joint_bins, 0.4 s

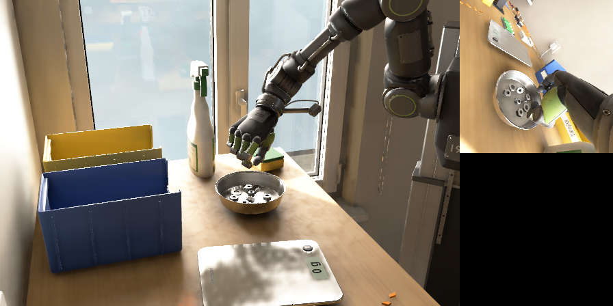R joints 158 -1 -68 133 -84 57 46, 338 -414 75, 23 -12 -97, 97 -3 23, 14, tips 18 30 98, 20 71 98, 6 50 70, -12 46 64, -26 44 58. Torso joints 716. Camera 1200 -2 530, -81 -43 -40, -47 88 0

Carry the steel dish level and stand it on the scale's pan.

117 145 113 114 121 172 127 44 128 128 128 128 128 128 128 128 128 128 128 128 128 128 128 128
